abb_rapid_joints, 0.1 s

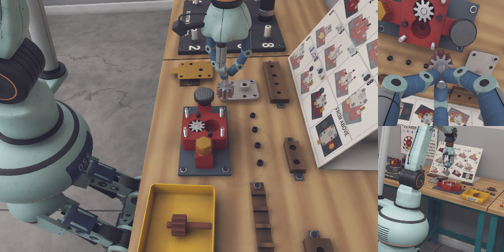R joints -8 6 99 -1 64 -74, 432 60 985, 0 1 -100, 14 99 1, 5, tips 0 -10 146, 9 5 146, -10 6 146. Torso joints 162. Base. Camera 467 -460 1359, -16 67 -72, 98 17 -7
MoveAbsJ [-7.8,6.0,99.1,-0.9,63.6,-73.6], vmax, fine, tool0;
g_MoveTo 5.4;
Set_thumb [0.0,-9.7,145.7];
Set_index [9.1,5.3,146.0];
Set_middle [-10.5,5.8,146.2];
Set_torso [162.4];
Set_base [0.0,0.0,0.0];

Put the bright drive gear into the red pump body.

MoveAbsJ [-2.5,3.3,104.6,-0.3,61.1,-81.9], vmax, fine, tool0;
g_MoveTo 14.0;
Set_thumb [0.0,10.2,133.5];
Set_index [-15.6,-8.6,127.2];
Set_middle [14.8,-9.0,126.9];
Set_base [-0.1,0.2,0.0];
